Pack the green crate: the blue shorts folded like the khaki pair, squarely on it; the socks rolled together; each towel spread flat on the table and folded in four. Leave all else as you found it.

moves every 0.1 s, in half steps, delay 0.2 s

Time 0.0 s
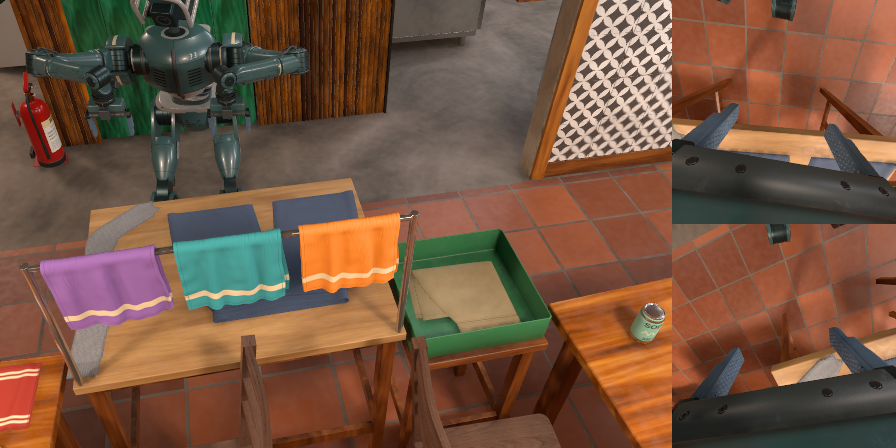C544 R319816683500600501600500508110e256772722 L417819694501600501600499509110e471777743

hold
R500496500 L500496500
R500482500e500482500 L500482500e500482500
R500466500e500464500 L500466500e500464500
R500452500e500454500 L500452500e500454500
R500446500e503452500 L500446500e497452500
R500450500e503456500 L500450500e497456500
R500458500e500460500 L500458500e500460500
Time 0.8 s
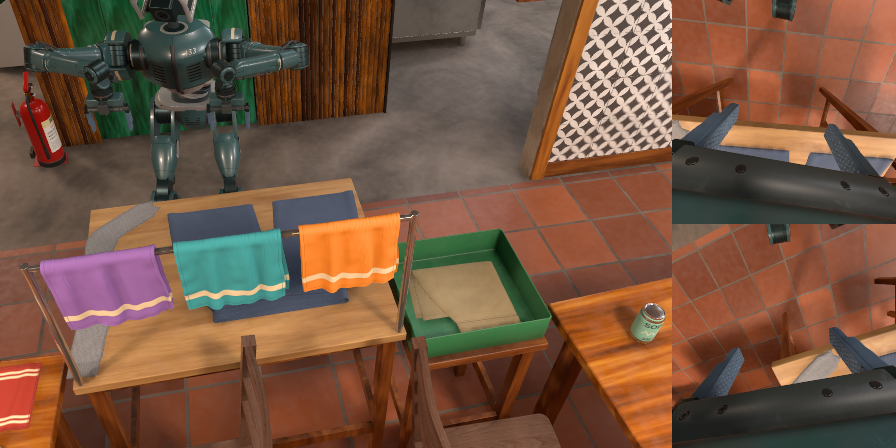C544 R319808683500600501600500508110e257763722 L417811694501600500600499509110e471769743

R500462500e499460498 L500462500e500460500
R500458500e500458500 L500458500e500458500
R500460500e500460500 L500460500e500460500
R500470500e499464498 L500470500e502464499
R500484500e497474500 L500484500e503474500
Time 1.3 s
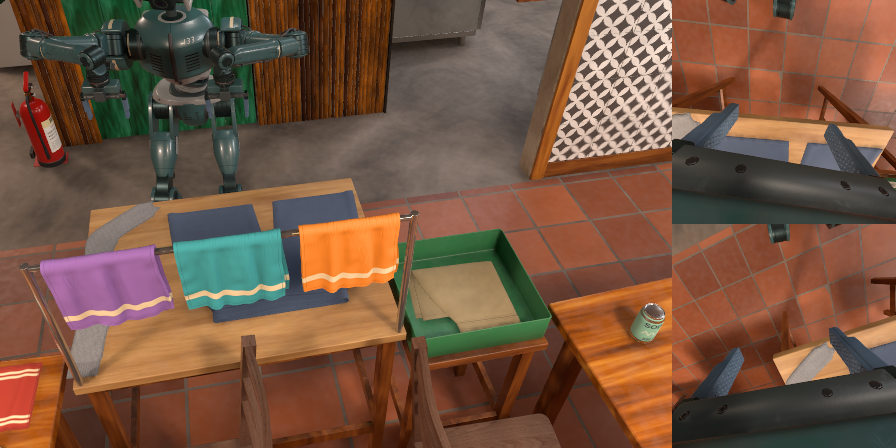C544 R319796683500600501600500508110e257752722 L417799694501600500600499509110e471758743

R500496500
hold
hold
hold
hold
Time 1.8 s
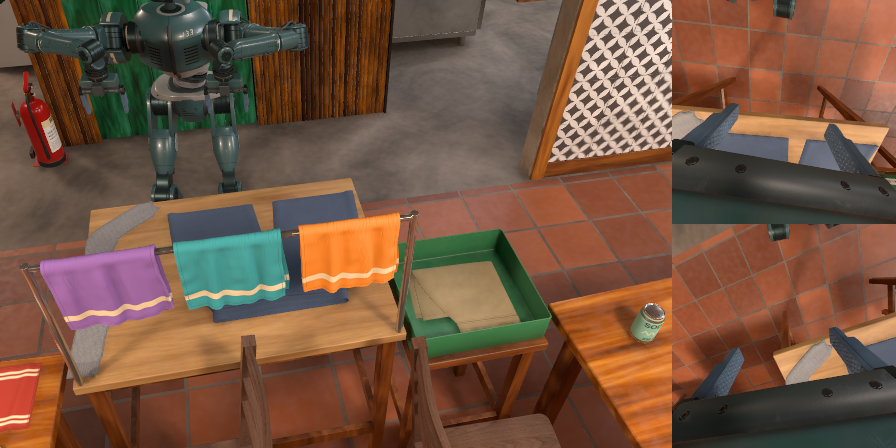C544 R319794683500600501600500508110e256749722 L417797694501600501600499509110e471755743

B502502501
B506505502
B511510503
B516515505
B520520507
B524525508
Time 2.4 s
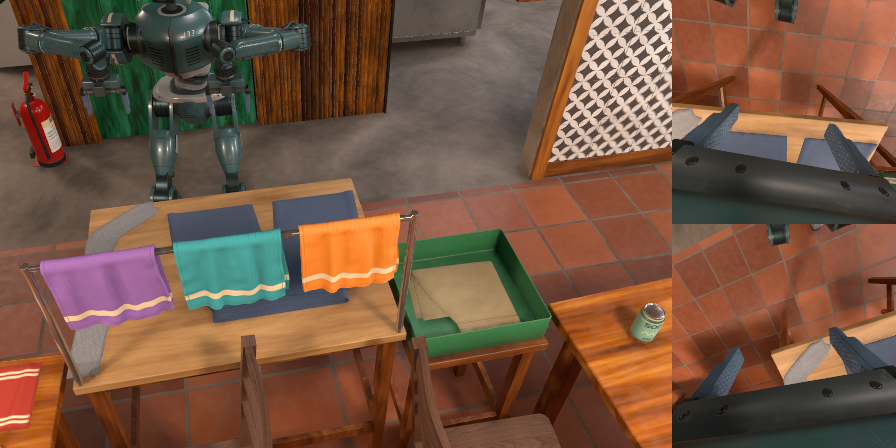C544 R323793680500600501600500509110e261749717 L420796691501600500600499509110e476755740

B529528509
B532531510
B535534511
B537537512
B539538512
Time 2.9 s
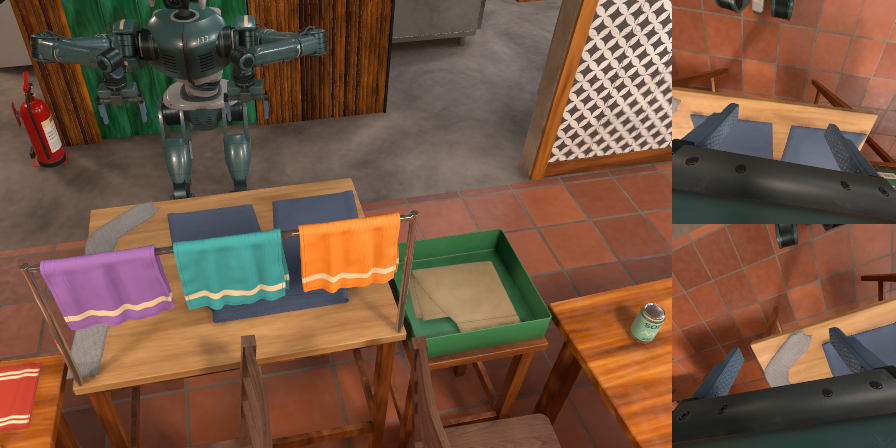C544 R342793666500600501599500512110e280749700 L439796681501600501599499513110e494755730

B540539513
B540539513
B540540513
B539539513
B538538512
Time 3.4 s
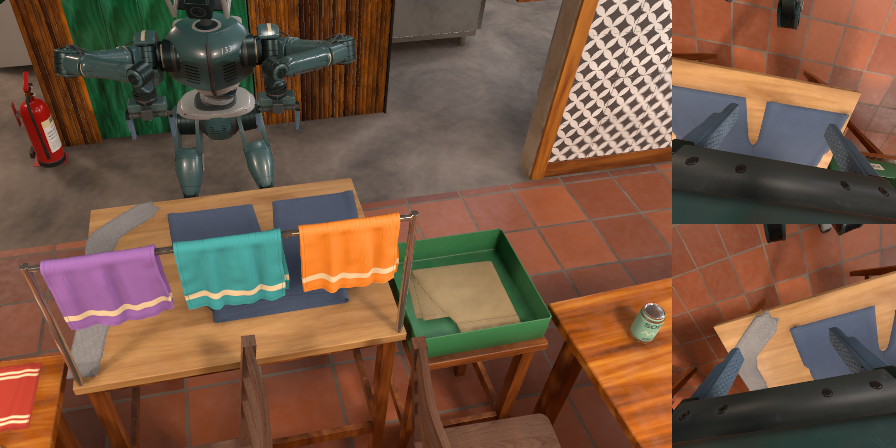C544 R370793647500600501599500517110e307749678 L466796666501600501599499517110e519755718

B536535512
B534533511
B531530510
B527527508
B523522507
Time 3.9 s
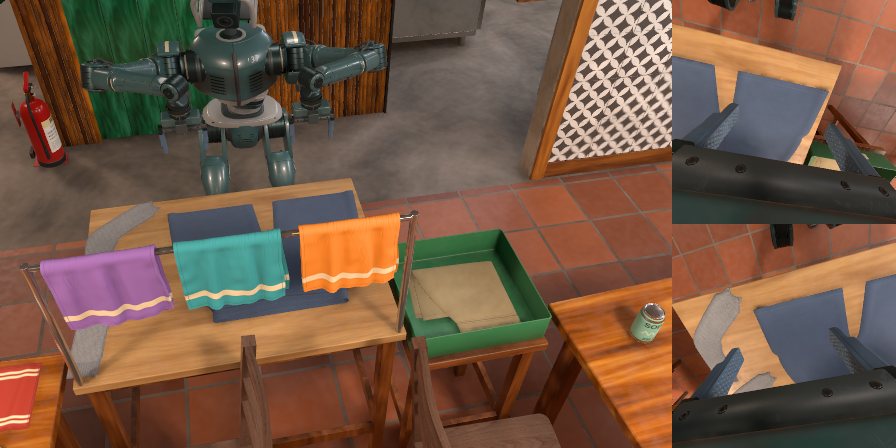C544 R397793630500600501598500521110e332749660 L493796654501600501598499521110e542755709

B519518506
B514514505
B509509503
B505504501
hold
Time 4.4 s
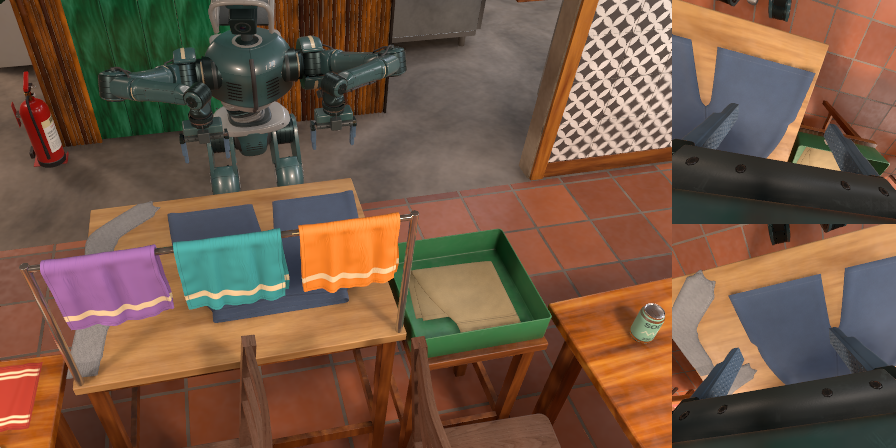C544 R412794622500600501597500523110e344749651 L507797648501600501597499524110e554755704

hold
B501501501
B502503501
B503504501
B504504501
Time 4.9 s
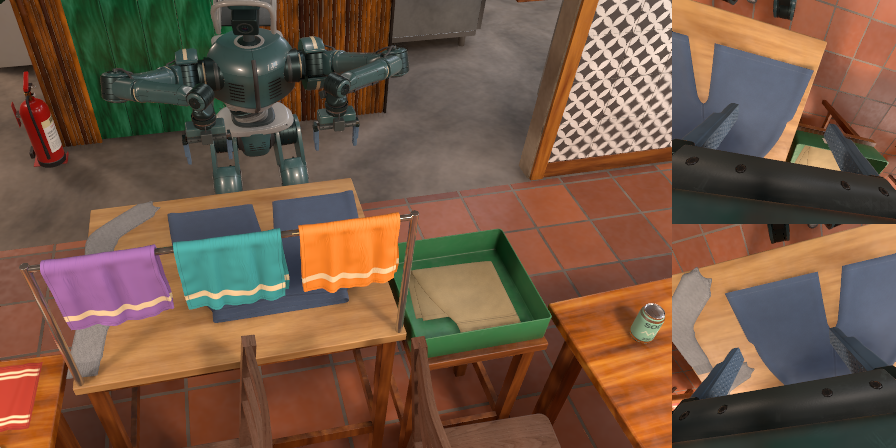C544 R413793621500600501597500523110e345749650 L508796647501600501597499524110e554755704

B505504502
B505504502
B505505502
B506506502
B507506502
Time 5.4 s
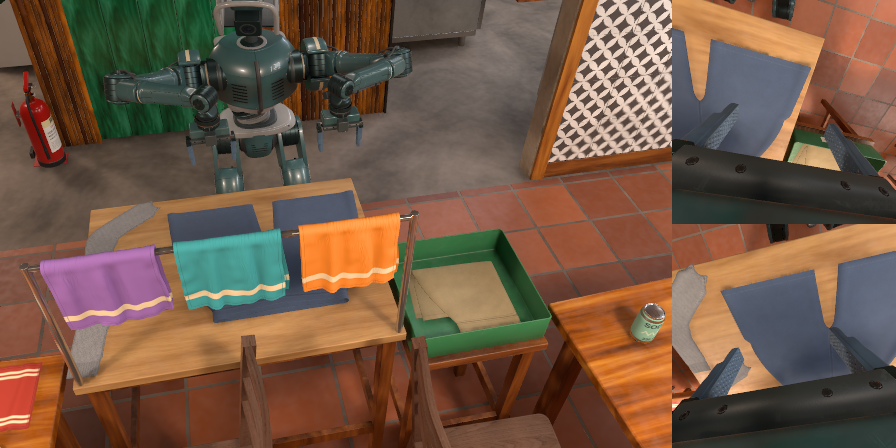C544 R416793620500600501597500524110e348749648 L511796646501600501597499524110e557755703

B507507502
B507507502
B507507502
B508507502
B508508503
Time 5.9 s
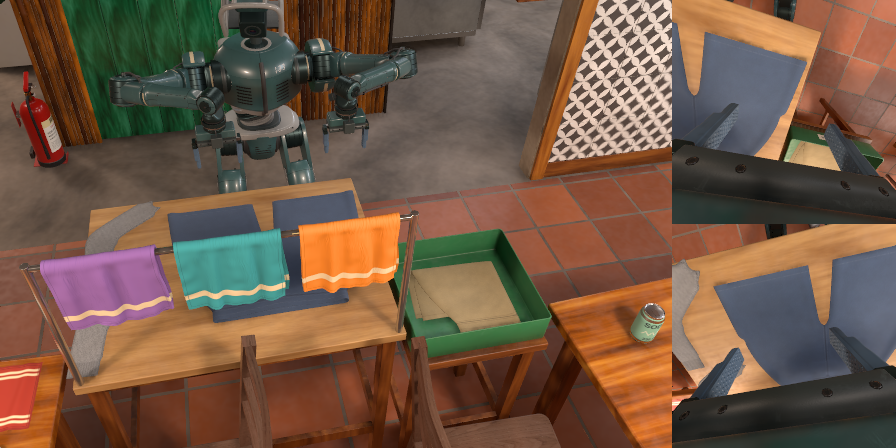C544 R421793617500600501597500525110e353749645 L516796644501600501597499525110e562755701

B508508503
B508508503
B508508502
B508508502
B508507502
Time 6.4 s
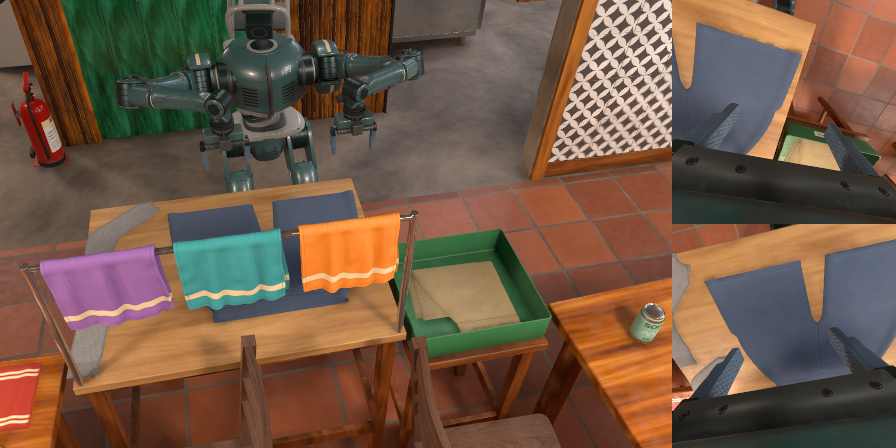C544 R427793614500600501597500526110e359749641 L522796642501600501597499526110e567755699

B508507503
B507507503
B507507502
B507507502
B507506502
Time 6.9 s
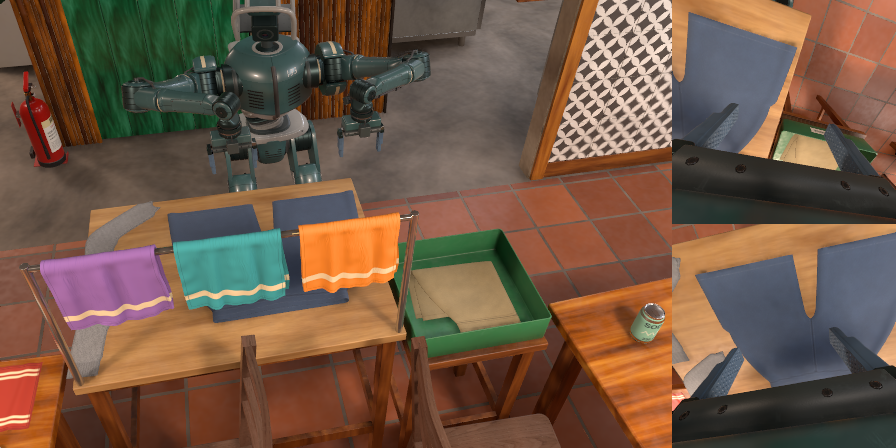C544 R433793611500600501596500526110e365749637 L527796639501600501596499527110e572755697

B506506502
B505505502
B505505502
B504504501
B504504501
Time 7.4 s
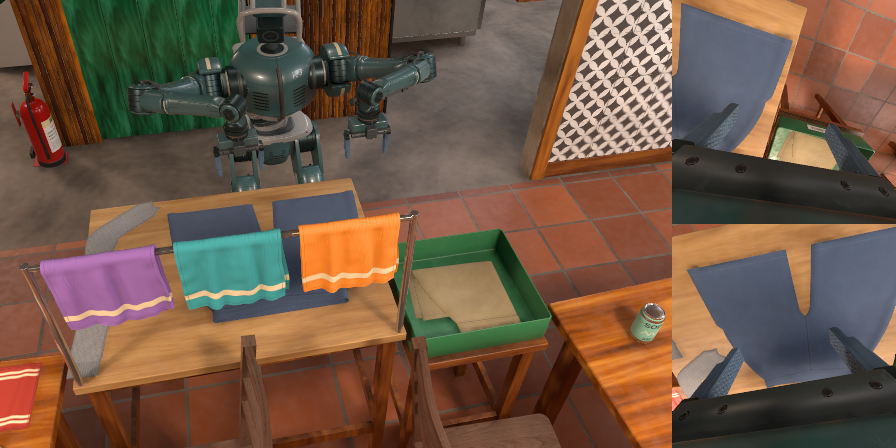C544 R438793608500600501596500527110e369749635 L532796638501600501596499528110e576755696

B503503501
B503502501
B502502501
hold
hold
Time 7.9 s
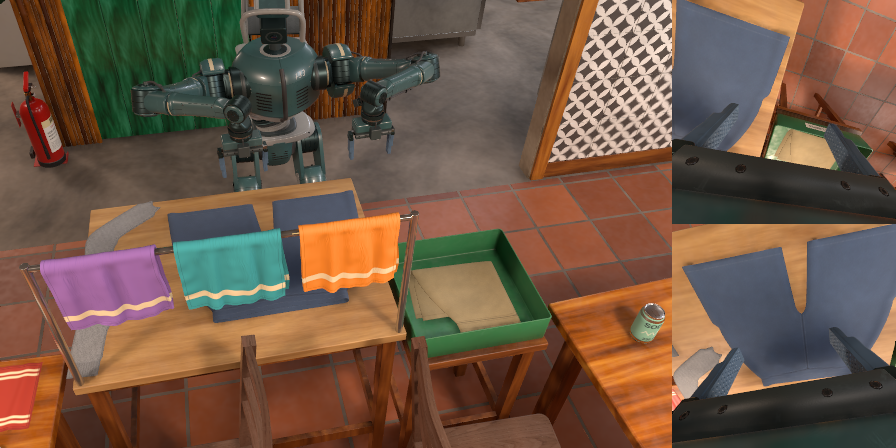C544 R440793607500600501596500527110e371749633 L534796637501600501596499528110e578755695

hold
hold
hold
hold
hold
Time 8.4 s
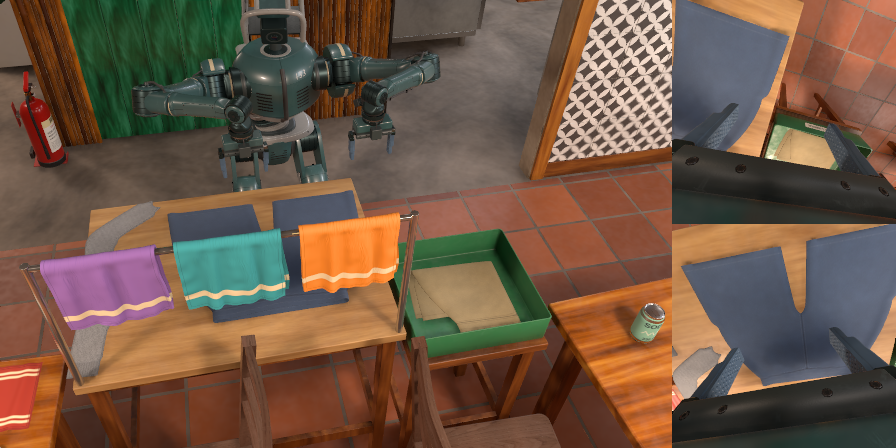C544 R441793607500600501596500527110e371749633 L534796637501600501596499528110e578755695

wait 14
B501498502
B502492508
B504485515
B505477521
B507472526
B508468530
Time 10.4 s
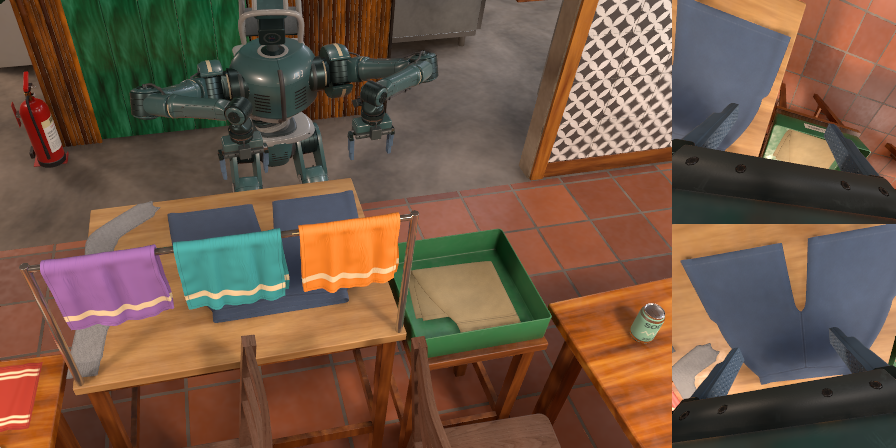C544 R440793604500600501595500531110e370749627 L533796637501600501595499532110e574755697

B509466533
B509466534
B509467532
B508470529
B507475524
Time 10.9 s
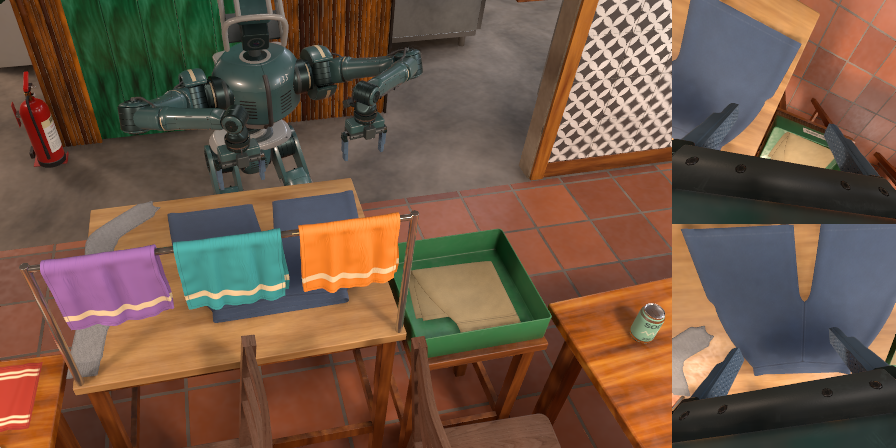C544 R439793593500600501591500542110e367749609 L527796637501600501591499542110e562755702

B505481519
B503488512
B501494505
hold
hold
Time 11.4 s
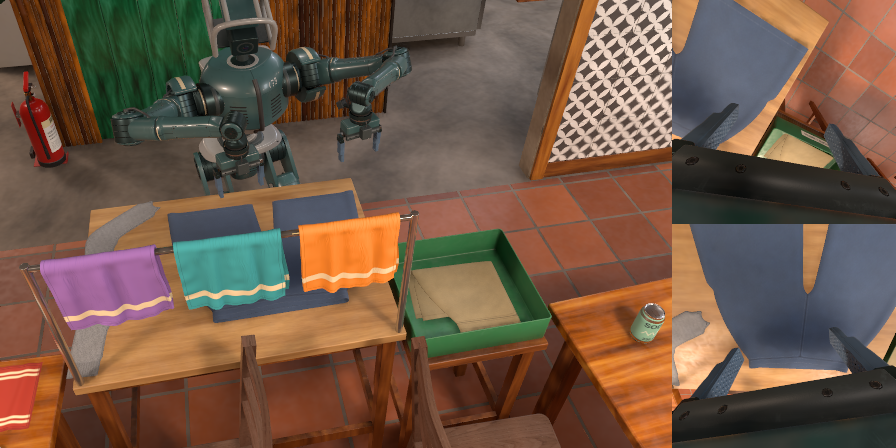C544 R439793588500600501588500547110e366749599 L525796637501600501588499548110e555755703

hold
hold
hold
R516512491496500498496 L498510504500502500496
R535526483493502497489 L497524509500504500489
R555542474488504496500 L498540514500506500500
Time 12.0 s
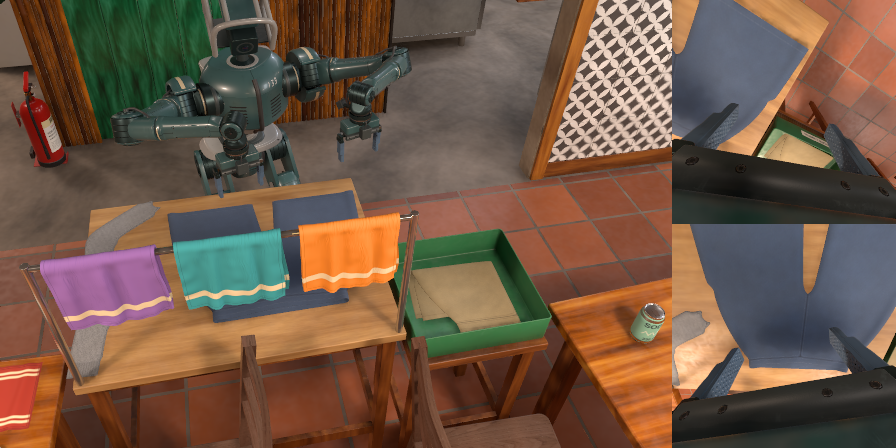C544 R440794587500600500588500547109e367749599 L524797637501600501588499547108e555755703

R568552465484506494493 L498550518500506500493
R576558462481504491500 L495554521500508500500
R577558461481504491493 L495554521500508500493
R577558461481506491500 L495554521498508501500
R577558461483506493492e567518495 L495556521500508503493
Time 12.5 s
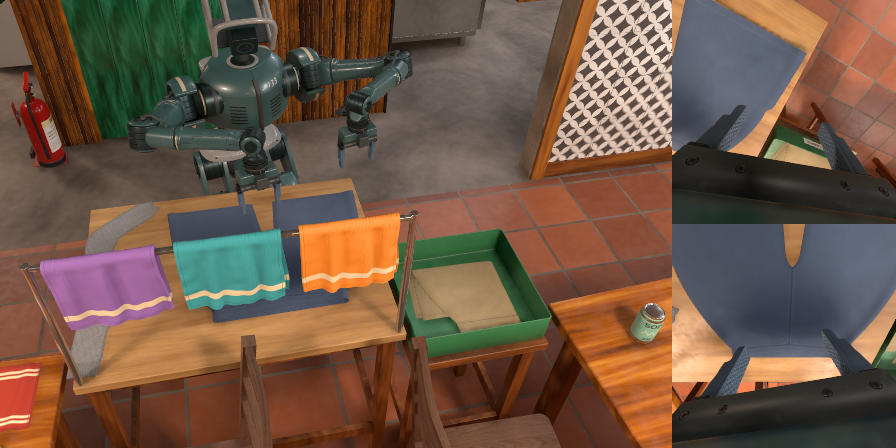C544 R457807579505599487590501543085e380753595 L523809641501600501591499541085e558761707

R577558461483504493500e569518498 L495554521500508500500
R579558459480504492493 L497554519500508500493
R577558461480506492500 L495554521500508500500
R579556462481506491493 L495554521500508500493e506516515
R577556461481504491500 L494554519500508500500e505512514
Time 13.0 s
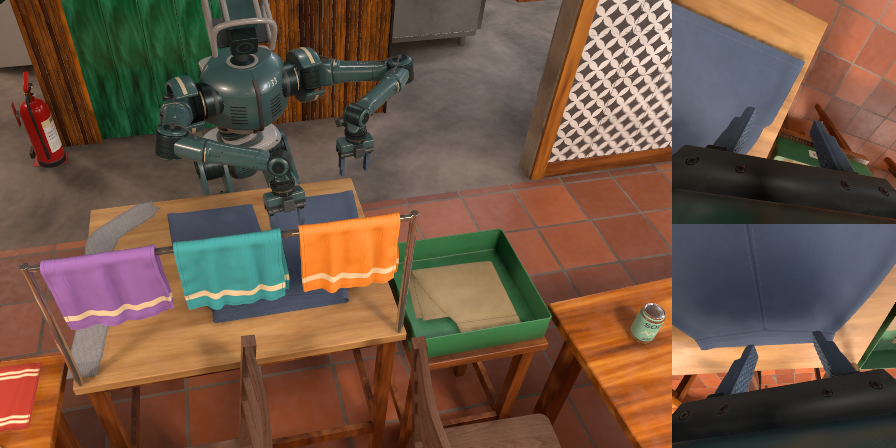C544 R478823569510595471592502538070e398760595 L522824647500600500594500535071e560767711

R577556461481504491493 L494554519500510500493
R577556461481506491500 L495554521500510500500
R577556461481506491493 L497554519500508500493
R577556461480504492500 L495554521498508501500
R576554462481504494496 L495552521498508501496
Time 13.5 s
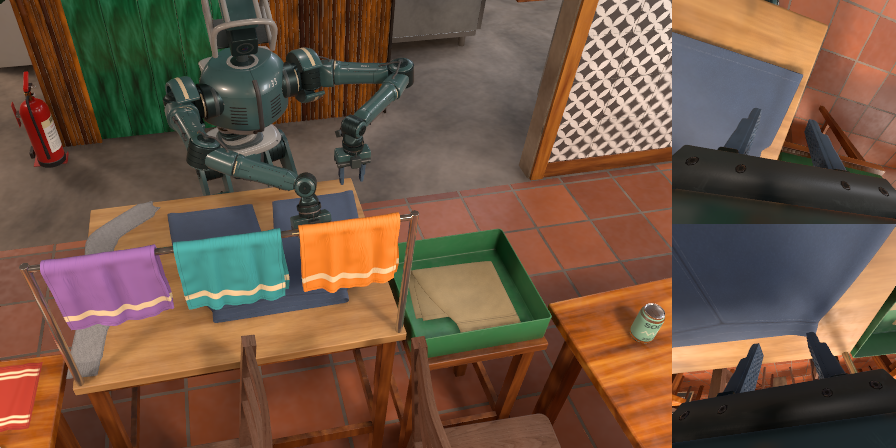C544 R498838559515589456594501534049e418771600 L521838652501600500596499527050e561772714

R561544469485504493500 L495544518500506500500
R543532477488504494500 L498532511500504500500
R522516487 L498516504
hold
hold
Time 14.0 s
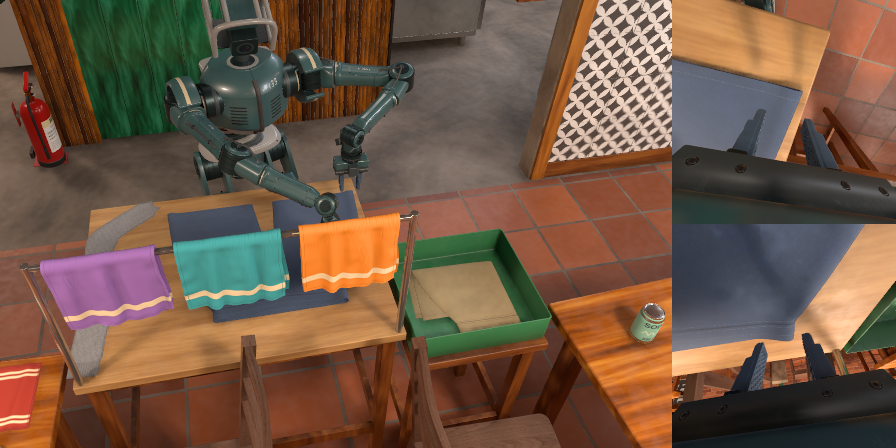C544 R511848553517582446595500531045e435784611 L520848655500600500597500523046e561776715

R500500497
L500500500
hold
hold
hold
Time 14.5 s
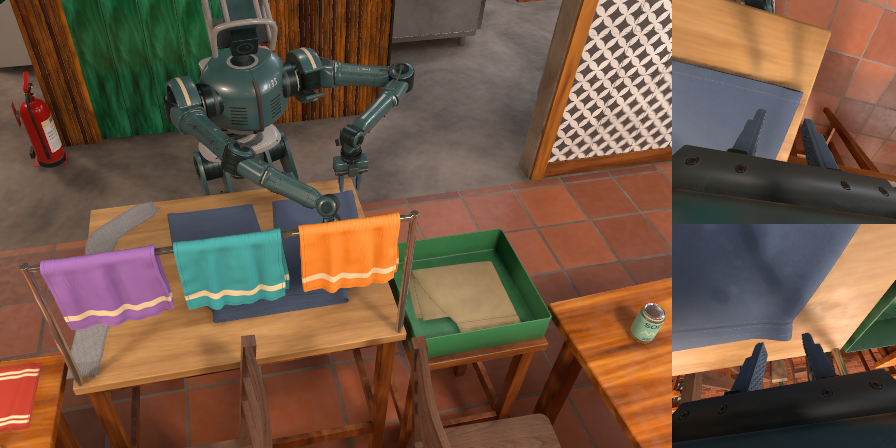C544 R512848552518582446595500531045e435785612 L520848655500600500597500523046e561776715

R501510494 L501510502
R502520486 L501522502
R505524482 L502526503501500502500
R505520482498498501500e544538552 L501524502
R502516489e545534561 L501524502
R498512497e527520539 L500526503
L501524504
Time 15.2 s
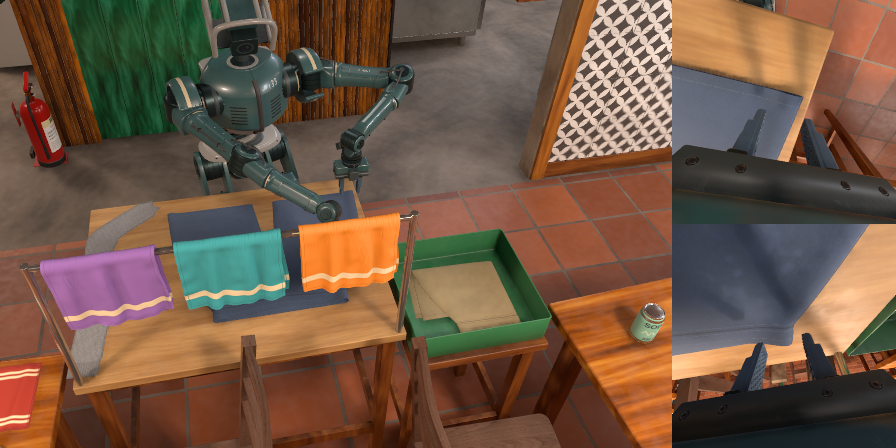C544 R513852549518582446595500531045e443792622 L520853655499600500597500523046e561778715

hold
hold
hold
L500500500
R497502500 L500504500
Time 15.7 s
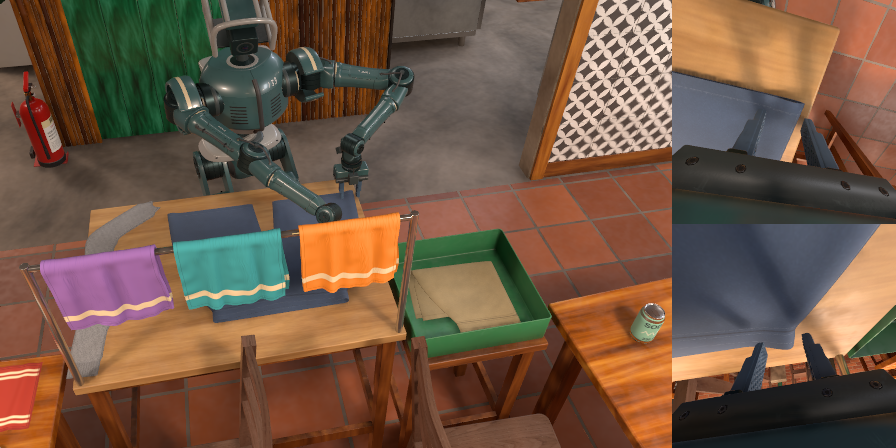C544 R512853549518582445595500532045e444793624 L520857656499600500597500523046e561779715

hold
hold
hold
hold
R504502495496494498500e462486449
R504504495492488496503
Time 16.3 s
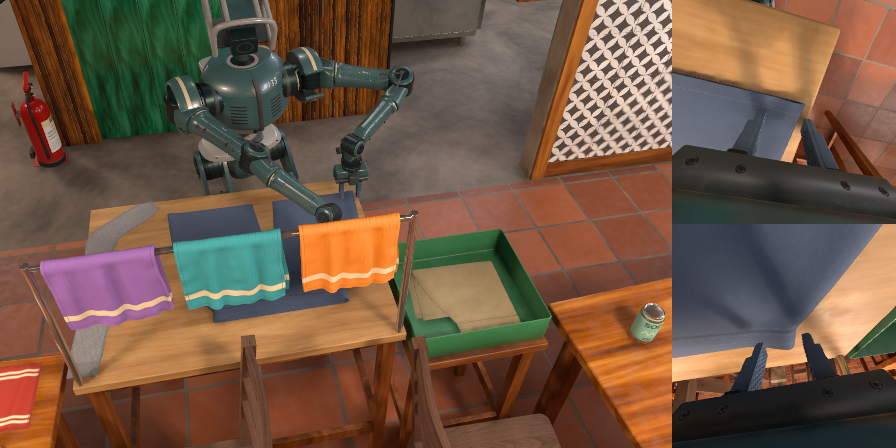C544 R512854549518582445595500531045e445794625 L520857656500600500597500523046e561780715

R499508496489486495500
R503506500489484495500
R503506500489484495500
R500504497492486496500
R500506500496490498500
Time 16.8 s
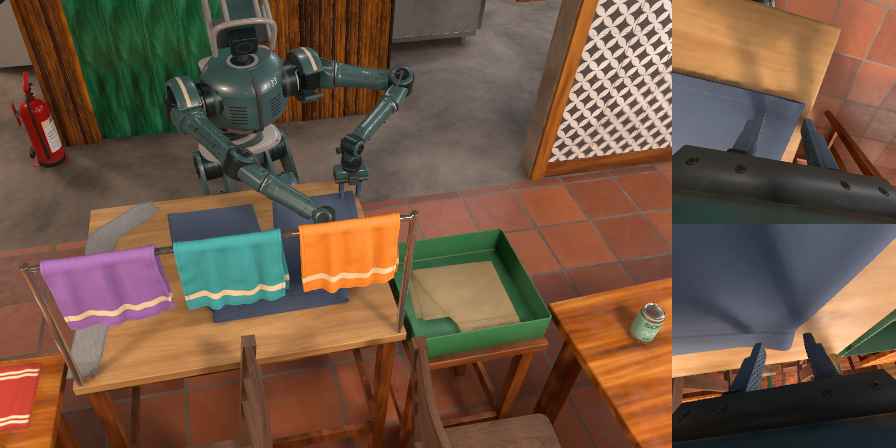C544 R513855548527577441591500542048e433789611 L520857656499600500597501523046e561780715

hold
hold
hold
L500502500
R502502499 L500504500
R503504498 L500506500
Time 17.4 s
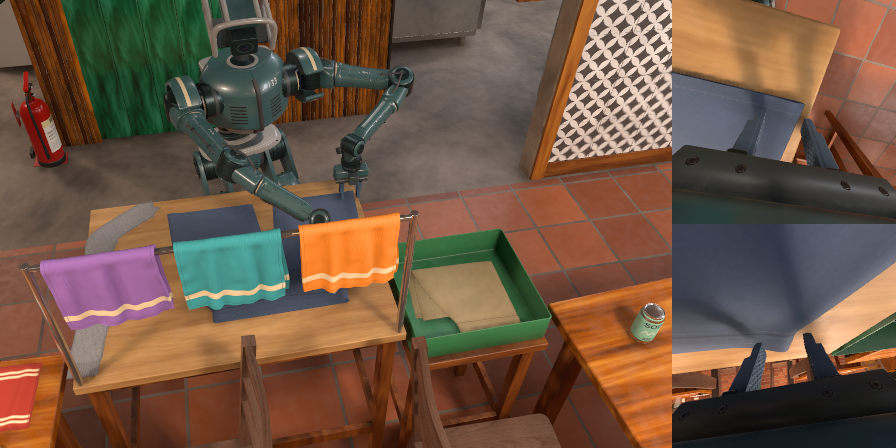C544 R513856548531575441588500547048e431789609 L520857656500600500597500523046e561780715

R502504496 L500506500
R500504497 L500508500
R502504496
R502504496 L500506500
R502504496
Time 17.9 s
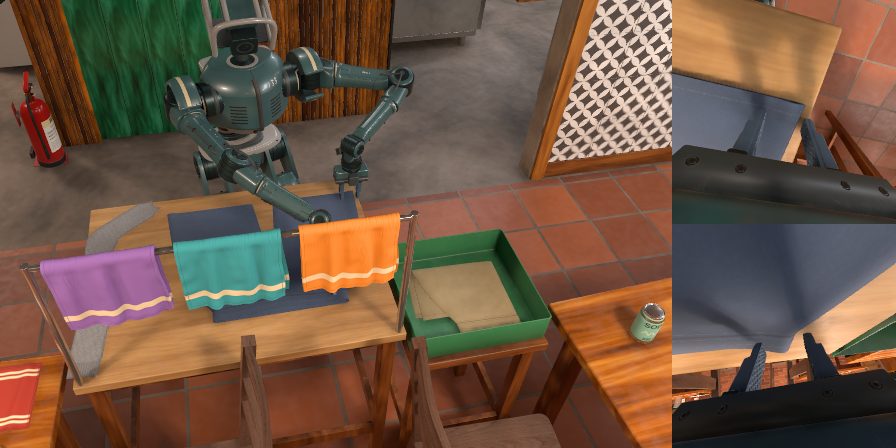C544 R513856547531575441588500547048e433791611 L520858656499600500597501523046e561780715

R502504496 L500504500
R503506498
hold
hold
hold
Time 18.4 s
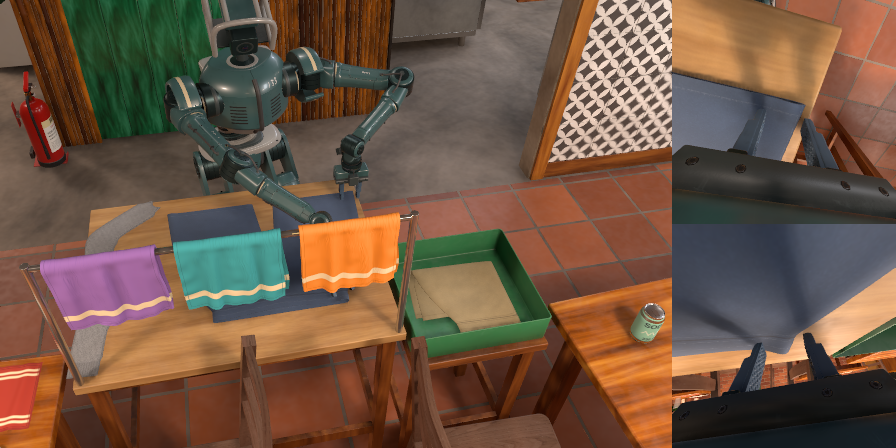C544 R514857547531575441588500547048e434792612 L520858656499600500597501523046e561780715

R500502497
L500506500
R500504497
R502504496
hold
hold
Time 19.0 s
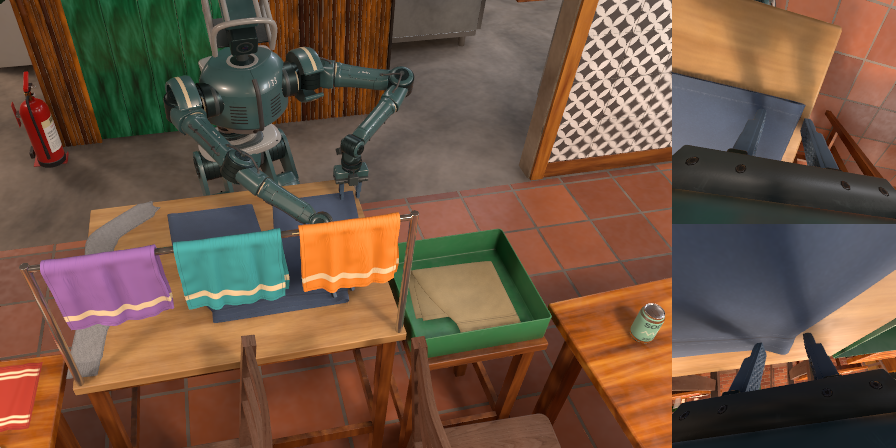C544 R514858546531575441588500547048e435793613 L520858656499600500597501523046e561780715

R500504500500500500493 L500504500502500499496
hold
L503506500
R502504499 L503506500
R503504498502500499493 L503506500500500500493
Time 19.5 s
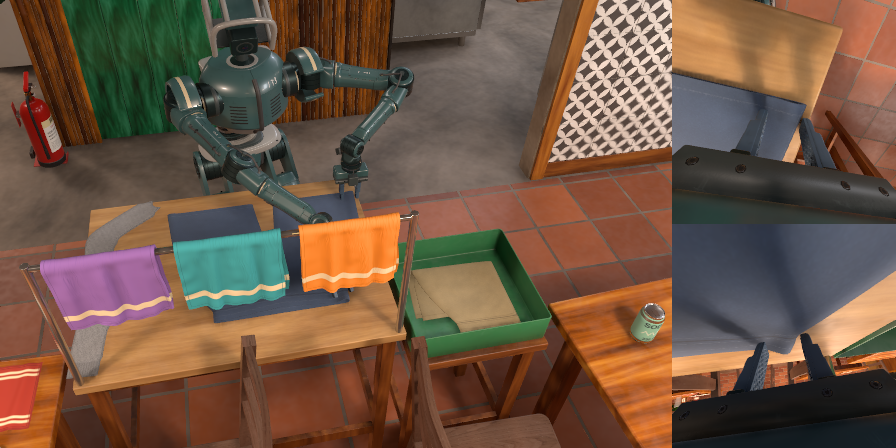C544 R514858546531574441589500546042e435793613 L520858656499600500597501522042e561780714

L503506500500500500494
R503506500
hold
R503506500500500500493 L503506500502500499492
hold
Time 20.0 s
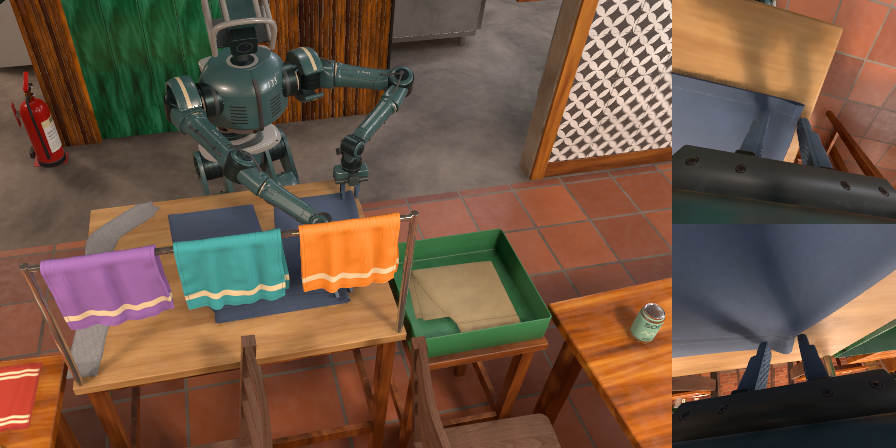C544 R514858546531574441589500546035e436794614 L520858656499600500597501522036e561780715

R503508500
hold
R500508500502500499494 L501506502500500497493
hold
hold
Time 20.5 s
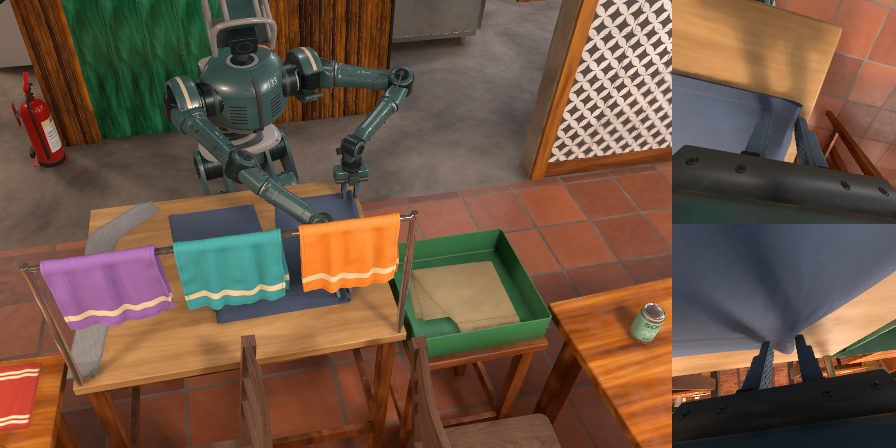C544 R514858545531574440589500546025e436794615 L520858656499600500597501523026e561780714

hold
R501508502500498500493 L501506502503500500492
hold
hold
R502502499500500500500 L502502499500500500500
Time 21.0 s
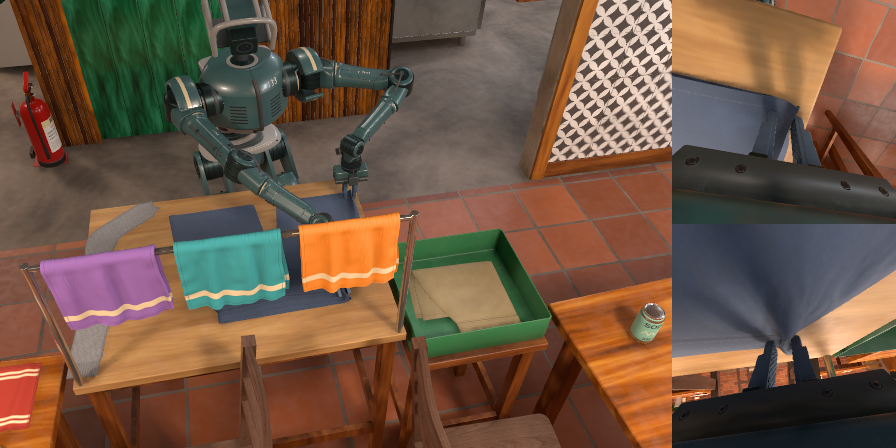C544 R514858545531574440588500547017e436794614 L520858656499600500597501523017e561780714

hold
hold
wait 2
R500504500500500500494 L500502500500500500494
hold
L501504502
